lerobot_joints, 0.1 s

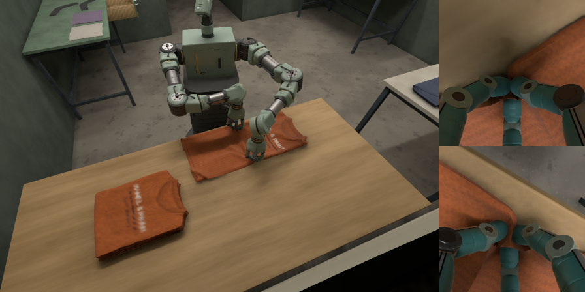R joints 84 -3 -90 101 -133 112 143, 365 112 16, 0 0 -100, -25 97 0, 5, tips 0 -13 145, 2 3 146, -13 5 143. L joints 94 26 -105 76 -111 93 -55, 586 170 17, 0 0 -100, 26 -97 0, 4, tips 0 7 145, 6 -6 147, -12 -7 143. Torso joints 262. Base. Camera 1164 -39 893, -61 4 -79, 10 99 -2
{"right_j1.pos": 83.6, "right_j2.pos": -3.2, "right_j3.pos": -89.8, "right_j4.pos": 100.9, "right_j5.pos": -133.0, "right_j6.pos": 111.8, "right_j7.pos": 142.9, "right_grip.pos": 3, "right_thumb_x.pos": 0.0, "right_thumb_y.pos": -12.8, "right_thumb_z.pos": 145.1, "right_index_x.pos": 2.2, "right_index_y.pos": 3.3, "right_index_z.pos": 146.0, "right_middle_x.pos": -13.2, "right_middle_y.pos": 4.6, "right_middle_z.pos": 142.8, "left_j1.pos": 94.5, "left_j2.pos": 26.4, "left_j3.pos": -105.2, "left_j4.pos": 75.8, "left_j5.pos": -110.9, "left_j6.pos": 93.3, "left_j7.pos": -54.6, "left_grip.pos": 3, "left_thumb_x.pos": 0.0, "left_thumb_y.pos": 7.0, "left_thumb_z.pos": 145.4, "left_index_x.pos": 6.3, "left_index_y.pos": -6.4, "left_index_z.pos": 146.7, "left_middle_x.pos": -12.1, "left_middle_y.pos": -6.6, "left_middle_z.pos": 142.8, "t1.pos": 261.9, "forward.pos": 0.0, "left.pos": 0.0, "turn_left.pos": 0.0}

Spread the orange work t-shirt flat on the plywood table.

{"right_j1.pos": 83.4, "right_j2.pos": -3.2, "right_j3.pos": -89.9, "right_j4.pos": 100.3, "right_j5.pos": -132.9, "right_j6.pos": 111.4, "right_j7.pos": 142.4, "right_grip.pos": 18, "right_thumb_x.pos": 0.0, "right_thumb_y.pos": 12.6, "right_thumb_z.pos": 128.5, "right_index_x.pos": -29.3, "right_index_y.pos": -17.0, "right_index_z.pos": 113.5, "right_middle_x.pos": 14.9, "right_middle_y.pos": -8.7, "right_middle_z.pos": 121.3, "left_j1.pos": 94.2, "left_j2.pos": 26.4, "left_j3.pos": -105.4, "left_j4.pos": 75.9, "left_j5.pos": -110.9, "left_j6.pos": 93.3, "left_j7.pos": -54.5, "left_grip.pos": 20, "left_thumb_x.pos": 0.0, "left_thumb_y.pos": -19.4, "left_thumb_z.pos": 126.0, "left_index_x.pos": -27.2, "left_index_y.pos": 16.0, "left_index_z.pos": 113.3, "left_middle_x.pos": 14.3, "left_middle_y.pos": 8.3, "left_middle_z.pos": 122.0, "t1.pos": 261.7, "forward.pos": -0.1, "left.pos": 0.0, "turn_left.pos": 0.0}
